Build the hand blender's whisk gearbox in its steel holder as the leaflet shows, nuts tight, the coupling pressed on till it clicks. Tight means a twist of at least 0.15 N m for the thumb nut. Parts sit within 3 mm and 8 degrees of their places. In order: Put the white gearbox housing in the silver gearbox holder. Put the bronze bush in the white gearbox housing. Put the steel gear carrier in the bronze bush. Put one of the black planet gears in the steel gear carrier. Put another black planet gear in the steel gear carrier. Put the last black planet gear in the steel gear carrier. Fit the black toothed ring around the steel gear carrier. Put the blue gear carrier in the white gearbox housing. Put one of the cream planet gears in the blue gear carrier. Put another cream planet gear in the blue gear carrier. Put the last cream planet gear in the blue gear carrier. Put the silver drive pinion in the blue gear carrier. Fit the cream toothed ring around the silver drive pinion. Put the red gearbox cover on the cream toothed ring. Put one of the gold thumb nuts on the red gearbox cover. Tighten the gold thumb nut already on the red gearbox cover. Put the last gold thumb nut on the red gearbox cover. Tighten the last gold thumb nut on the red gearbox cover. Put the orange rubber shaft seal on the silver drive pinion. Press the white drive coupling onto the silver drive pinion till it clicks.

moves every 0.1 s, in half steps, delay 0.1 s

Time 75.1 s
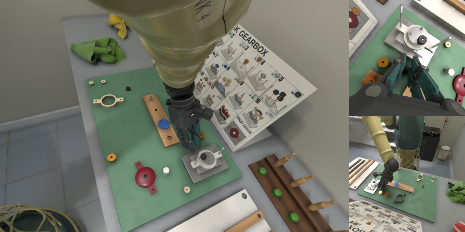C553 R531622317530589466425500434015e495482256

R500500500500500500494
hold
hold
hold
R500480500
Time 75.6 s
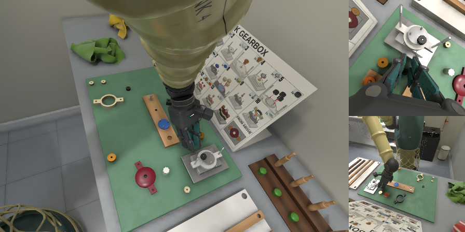C553 R531622316530589466425500434015e495482256

R498458499
R498442499
R502434497
R515430481
R528428464
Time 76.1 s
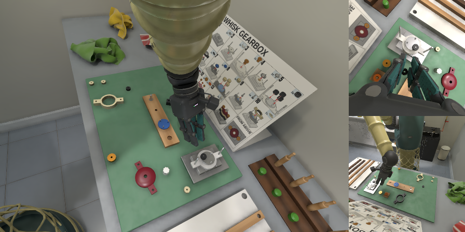C553 R532608316530589467425501434015e493475251

R542444444
R551466433
R550490435
R542506446
R524526468498500499500
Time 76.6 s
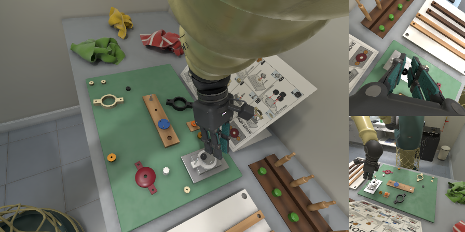C553 R544599300530590467425500434015e496469233

R510540485
R502540497
R500528500
R498512499
hold
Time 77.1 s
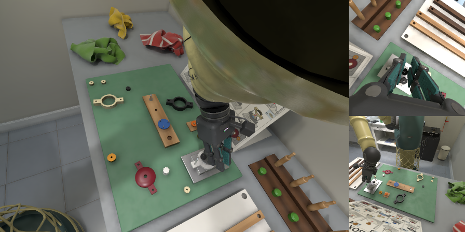C553 R547607297530589466425500434015e499473234

hold
R499500502
hold
R499500502
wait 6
R501500498
hold
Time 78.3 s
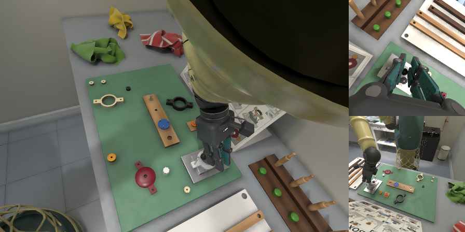C553 R546607297530589466425500434015e499473234

hold
R497498501
hold
hold
R500500500
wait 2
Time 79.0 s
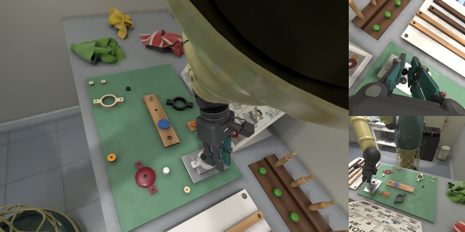C553 R547607297530589466425500434015e499473234

R500504500
R500508500
R500508500
R500504500
R500502500
hold
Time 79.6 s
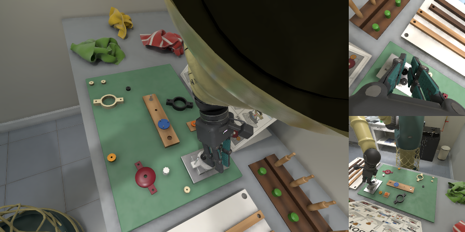C553 R547609297530589466425500434015e500474235

hold
hold
hold
R497504501
R497510501
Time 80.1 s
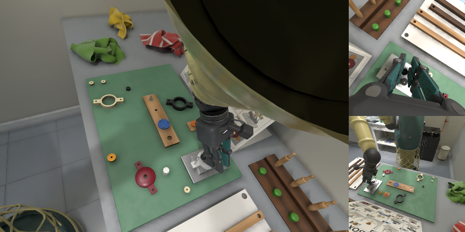C553 R547609297530589466425500434015e500474235

R500510500
hold
hold
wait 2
R499498502
R499498502500500500510
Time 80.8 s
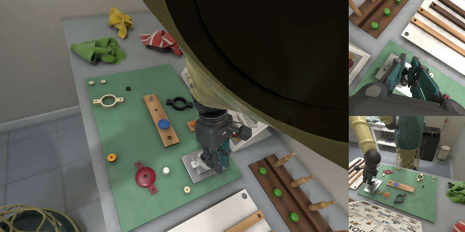C553 R547611297530589466425500434015e500474235

R500500500500500500506
hold
hold
hold
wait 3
R498480499
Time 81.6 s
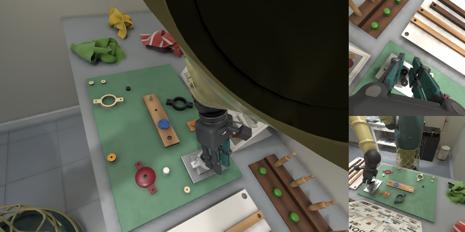C553 R547611297530589466425500434021e500475235

R498460499
R496444502
R488444511500498500488
R468464534502494504500
R446488553506490506500
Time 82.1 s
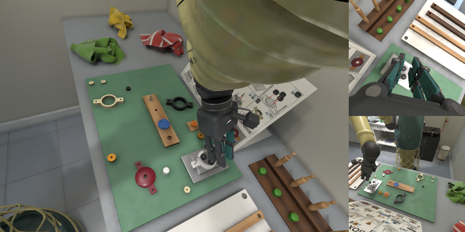C553 R545599299530590467426500433012e497469231

R433500566507488507500
R427504572509488508500
R426510573509486508500
R426514573508486510500
R426516573508486510500
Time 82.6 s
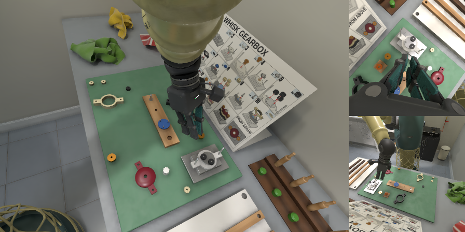C553 R526600317527593477434500424009e494469238

R426516573508486510500
R426516573508486510500
R426516573510488511500
R426516573510488511500
R427516572508486510500
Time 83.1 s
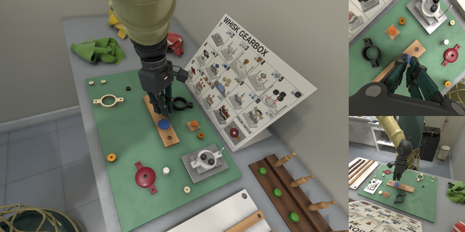C553 R505605337520597486444500417009e492473249

R427516572507486512500
R427518572507486512500
R429518573507486512500
R427516572507486512500
R427516572507486512500
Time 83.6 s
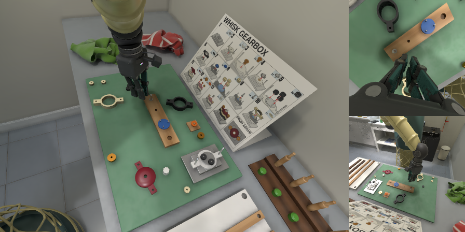C553 R484609357512599494456500410009e490480262

R430518571505488510500
R429518568505488510500
R434518564505488510500
R449518553505490508500
R462524537504492505500
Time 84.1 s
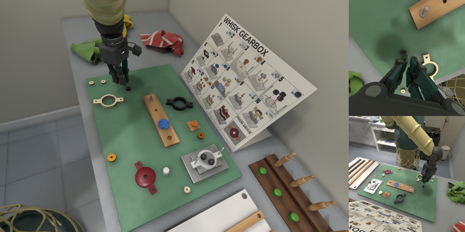C553 R465614375502600498467499406009e487491276

R479524522504496505500
R492522509
hold
hold
R500500500
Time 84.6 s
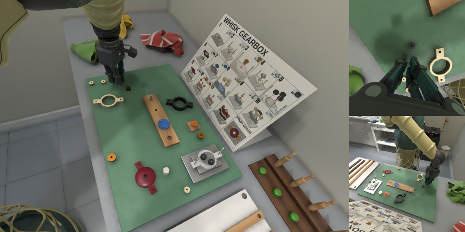C553 R461619379500600500469500405009e486496281

hold
R501500498
R501500498
hold
hold
hold
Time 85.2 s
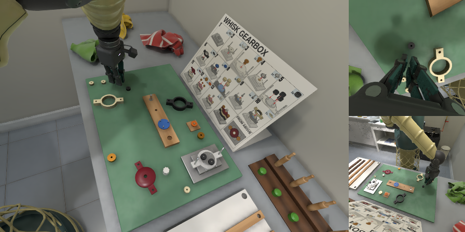C553 R461619379500600500469500405009e486496280

R507510500
R513520499
R510524499
R503520499
R498510499
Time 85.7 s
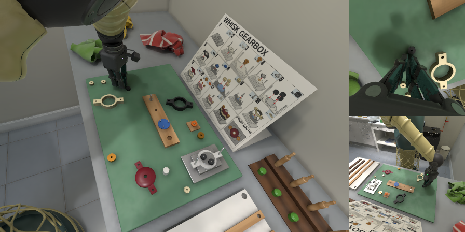C553 R463623379500600500469500405009e487499281

hold
hold
R507500497
R513500494
R515500495
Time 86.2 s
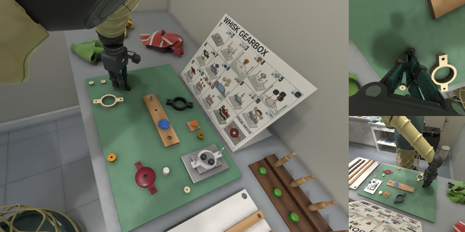C553 R464624379500600500469500405009e487499281

R511500498
hold
hold
R501500498
hold
hold
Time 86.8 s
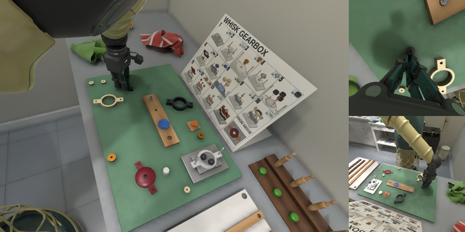C553 R466624378500600500469500405009e489500280

hold
R500484500
R498470499
R494466501
R488472504
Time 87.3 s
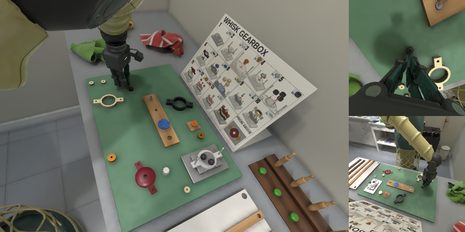C553 R466620378500600500469500405009e489498279

R490490505
R493506503
hold
hold
hold
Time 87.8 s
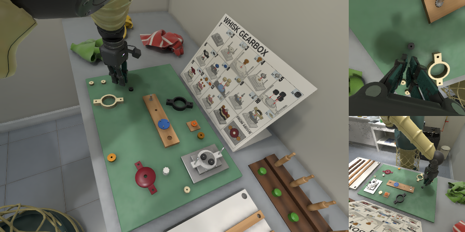C553 R464619379500600500469500405009e488496279

hold
R497500501
hold
hold
R501500498
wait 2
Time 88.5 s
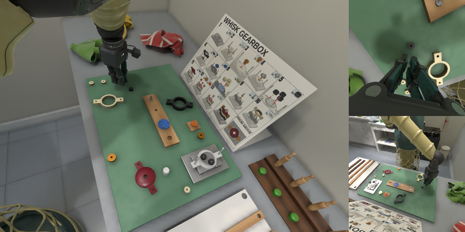C553 R464619379500600500469500405009e488496279

R507512500
R512522500
R509526501
R504522501
R498512499
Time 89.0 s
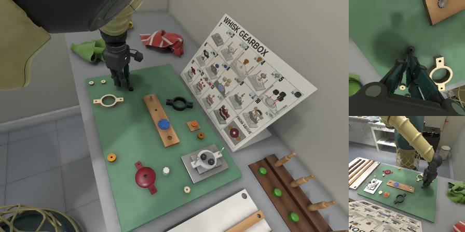C553 R466623379500600500469500405009e489499280

hold
hold
R500500500
hold
R507500497
R515500495
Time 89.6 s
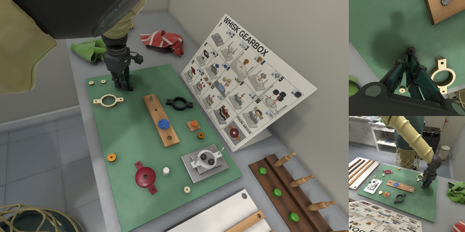C553 R466624378500600500469500405009e489500280

R515500495
R511500498
R506498499
hold
R501500498
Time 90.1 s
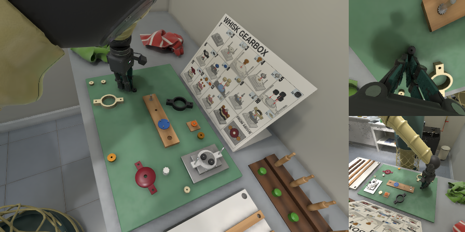C553 R469624378500600500469500405009e490500279

hold
hold
hold
R498484499
R497470501
R493466503
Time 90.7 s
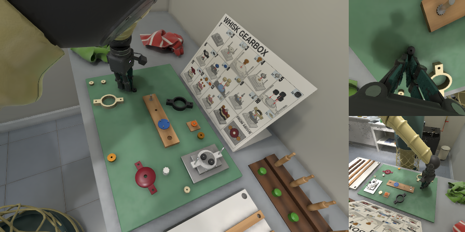C553 R469623377500600500469500405009e490499278

R488472504
R491488503
R493504503
R497508501
hold
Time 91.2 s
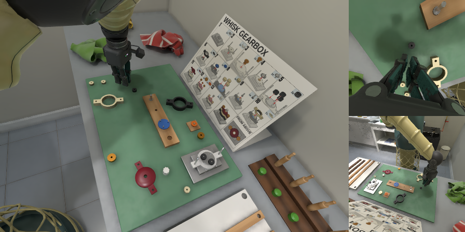C553 R467618378500600500469500405009e489497278

hold
R498500499
R497500501
R499500502
hold
R501500498
hold
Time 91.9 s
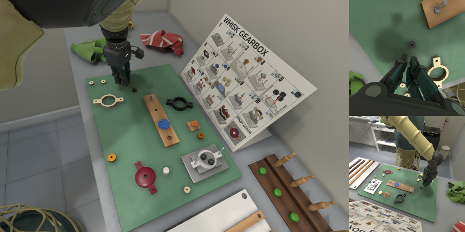C553 R467619378500600500469500405009e489497278

hold
R508504498
R515510495
R511518498
R502522501
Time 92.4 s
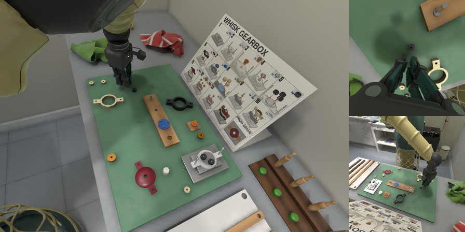C553 R469620378500600500469500405009e490498278

R499518502
R500512500
R501506498
hold
hold
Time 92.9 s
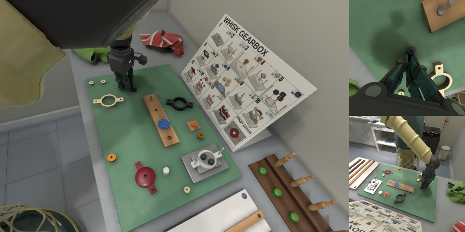C553 R470624378500600500469500405009e490500279

R506500499
R513500494
R516500494
R511500498
R506500499
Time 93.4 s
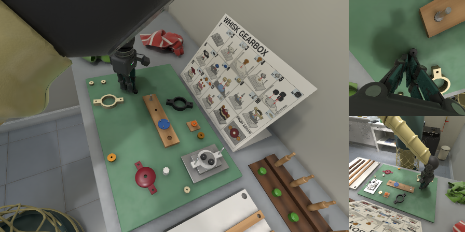C553 R472624377500600500469500405009e492500278

hold
hold
hold
R500486500
R498472499e492478495
R493466500e489476495
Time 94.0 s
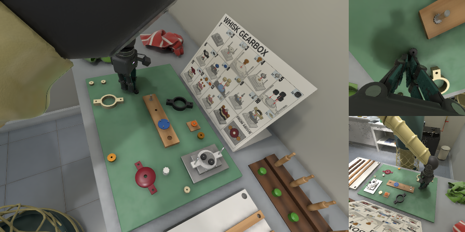C553 R473623377500600500469500405009e492500277

R488470504e491482496
R490488505e494494501
R493504503e497502505
R497508501e499504504
Re501502503
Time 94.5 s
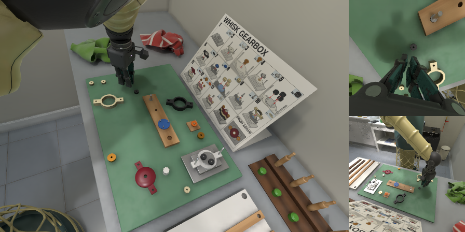C553 R471618377500600500469500405009e490496277

hold
R497500501
hold
hold
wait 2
R504510493
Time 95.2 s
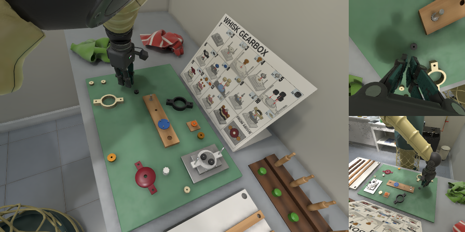C553 R470619377500600500469500405009e490497277

R509520487
R507526490
R501522498
R497512501
R500504500
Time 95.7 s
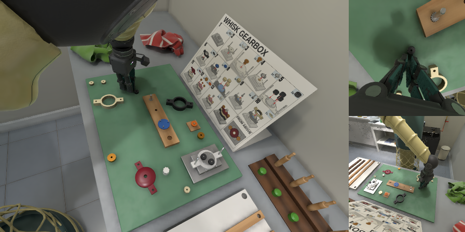C553 R472624376500600500469500405009e491499277

R501500498
hold
hold
R507498497
R513498494
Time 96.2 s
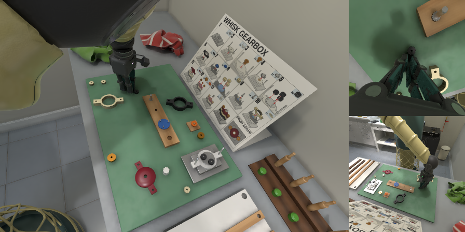C553 R472624376500600500469500405009e491499277

R515500495
R511500498
R506500499
hold
R501500498
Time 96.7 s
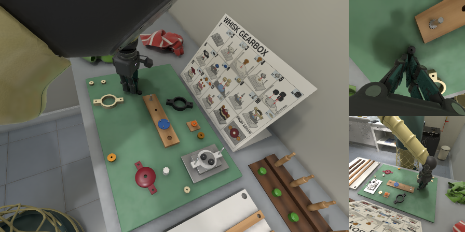C553 R475624375500600500469500405009e493499276

hold
hold
hold
R500486500
R497472501
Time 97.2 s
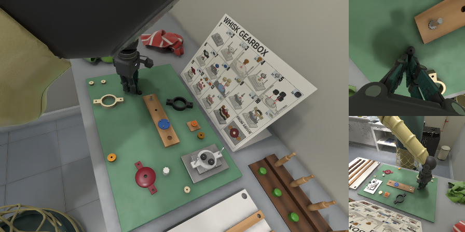C553 R475624374500600500469500405009e493499276

R492466502
R489470502
R491488503
R493506503
hold
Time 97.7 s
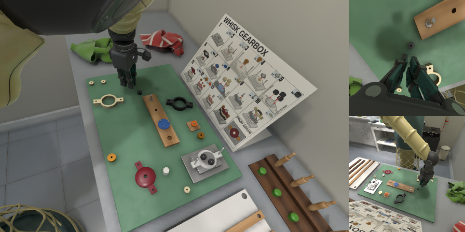C553 R473618375500600500469500405009e492496274

hold
hold
hold
R499500502
hold
hold
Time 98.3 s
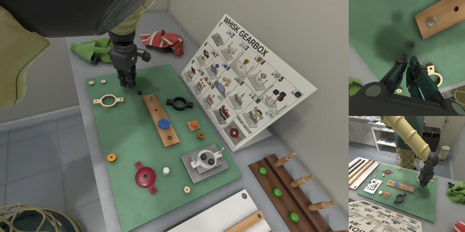C553 R473619375500600500469500405009e491496275

R501500498
hold
hold
R506506499
R514512497
R511518498
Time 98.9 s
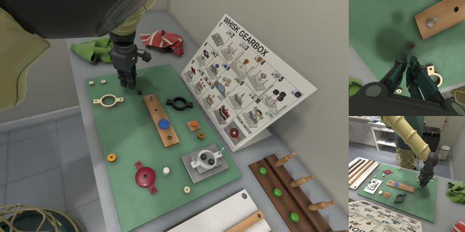C553 R473619375500600500469500405009e492497275

R504520498
R500518500
R499514502
hold
hold
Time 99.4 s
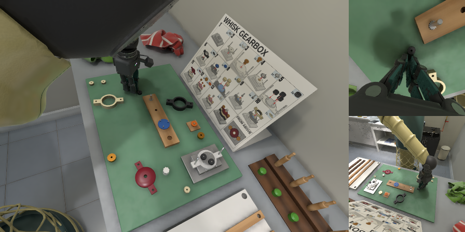C553 R475624375500600500469500405009e493499276

hold
R507500497
R513500494
R516500494
R509500497
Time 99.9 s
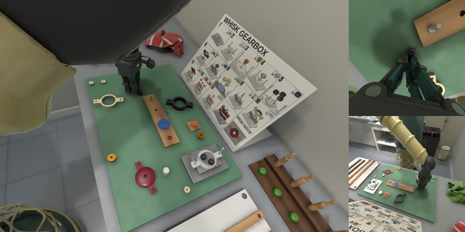C553 R477624374500600500469500405009e493500275

R504500498
hold
R503498499
hold
hold
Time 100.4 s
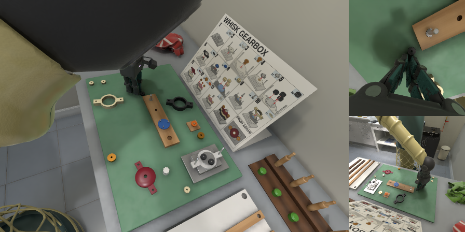C553 R478624374500600500469500405009e494500274

R497500501
hold
R497500501
hold
R498500499
hold
R500500500
R499490502
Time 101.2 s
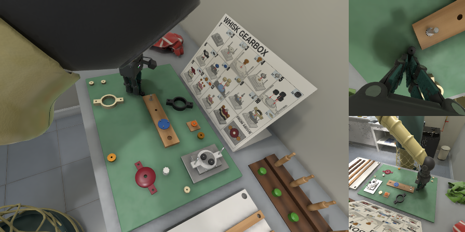C553 R478624374500600500469500405009e494500274

R499474502500498500500
R503464502500484500500
R511468505498462499500
R521482509498442499500
R524494511500430500500
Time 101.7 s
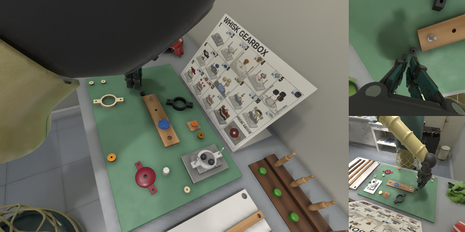C553 R479618375500600500489500401009e495499272

R527500510500422500500
R527500510500420500500
R524500511500424500500
R522500510501430498500
R521502509501438498500
